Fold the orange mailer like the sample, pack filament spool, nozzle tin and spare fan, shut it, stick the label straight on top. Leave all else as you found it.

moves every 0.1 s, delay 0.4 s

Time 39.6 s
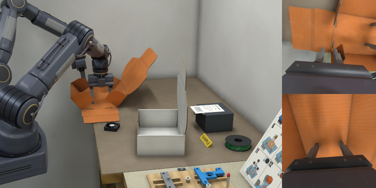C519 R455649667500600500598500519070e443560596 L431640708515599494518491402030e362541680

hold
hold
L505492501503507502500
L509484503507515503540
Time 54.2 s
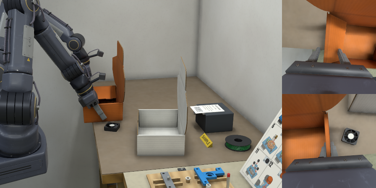C519 R462646614549587508516500401009e401531579 L445638667527596504516500401060e366534668

hold
hold
L515502503502501491470
L528505505503501484460
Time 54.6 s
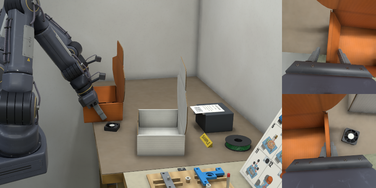C519 R462646614549587508517500401009e401531578 L446643669535593506517500401060e369535669

L522504502502501488460
L508500499501501495460
L500498500501500499460
L499499501501499500471
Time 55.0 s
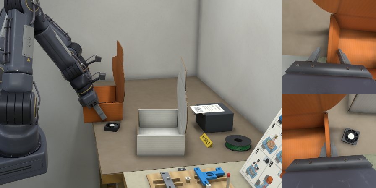C519 R462646614549587508517500401009e401531579 L450644670543590507516500401060e370535669

hold
L499500502501500500500
hold
L499500498501500501497
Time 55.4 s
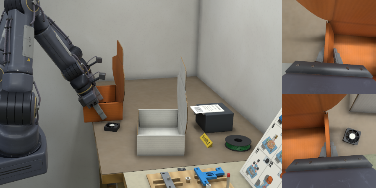C519 R462646615549587509517500401009e401531579 L454645670550587507515499401025e374535667

hold
hold
L500499497
L500498497
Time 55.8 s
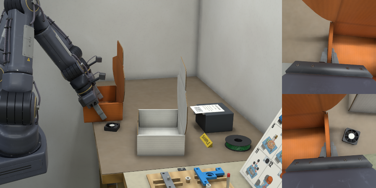C519 R462646614549587508516500401009e401531579 L454645671550586507516499401010e373535667

hold
hold
hold
L499503497500501500500
L499507497
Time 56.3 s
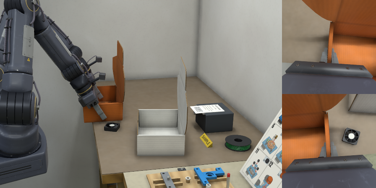C519 R462646614549587508516500401009e401531579 L454644671550586508516500401009e373535667

L499510497
L499514497
L499515497
L499515498
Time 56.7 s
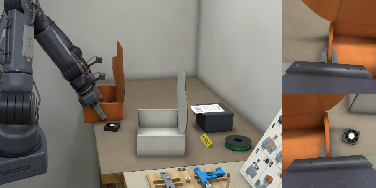C519 R462646614549587508516500401009e400531579 L454645671550586508515501401009e374535666

L499513498499501501500
hold
L499509498
R500501500 L500505498
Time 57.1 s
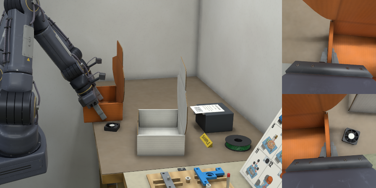C519 R462646614549587508516500401009e401531579 L454646671550586508515501401010e376535665

R503497502 L503501500
R507494505 L507497503
R512494512501501500500 L514495510500502501500
R514496518501502500500 L519496516500503500500
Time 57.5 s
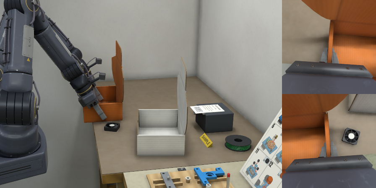C519 R462646614549587508516500401009e401531579 L454646671550586508515501401009e376535665

R516499521501503499500 L521499520500503500500
R516500521501503499500 L521499520
R513500516501502500500 L516499515500502500500
R509499510501502500500 L511499509
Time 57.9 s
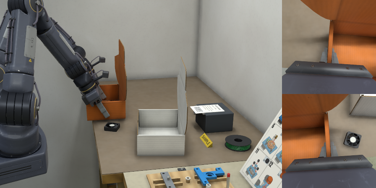C519 R466645617549587507515500401009e404531578 L459645674550587507514500401009e375537670

R505499505 L505499504
hold
hold
hold
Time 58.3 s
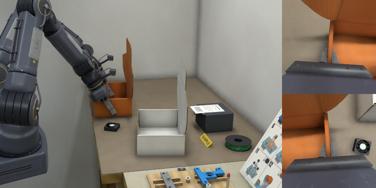C519 R472645625549587506511500401009e409534583 L467645682550587505511500401009e377544678

R499504500 L499503498
R499508501500501500507 L499507499500500500507
R499508500 L499508499
R500508500501500500521 L499508499500500500521
R500510500 L500510499
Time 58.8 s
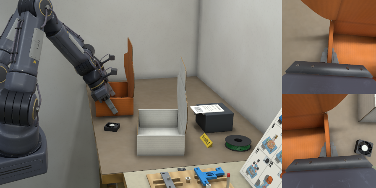C519 R473645626549587506511500401009e410535584 L468645683550587505511500401009e377545679

R500510499 L500510499
R500510499499501499500 L500510499
R501507498 L500507499
R500495498e494499499 L499496499
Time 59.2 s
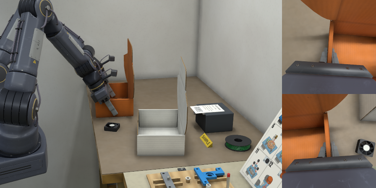C519 R473647626549587506511501401022e410536586 L467647683550587506511500401018e379546679

R499479498e492491488 L498481499
R496458498e491483473 L496459499
R493444495500501498540e493477460 L490444498501500499505
R491448481500501501540 L476452497500499501500
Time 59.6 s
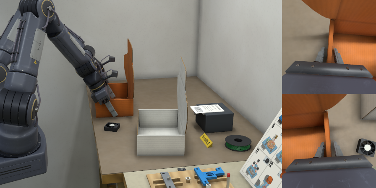C519 R473647627547588506511501401030e412536585 L467647683549587505511500401030e379546680

R491459466500502503540 L462467497499498503500
R491471452500503505540 L450483496499497505500
R490479444499504506540 L442494495499497507500
R490483440499504507540 L438500495499496507500
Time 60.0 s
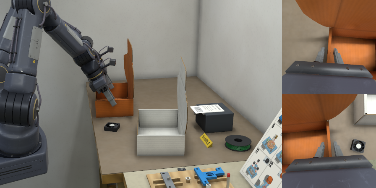C519 R471632626549587505510500401030e410530573 L465633683549587505511500401030e370541677

R490484440500504507539 L438501496499496507500
R490484440500504507500 L438501496499496507500
R490484441499504507500 L442501495499496507500
R489484440499504507500 L452501496499497506500
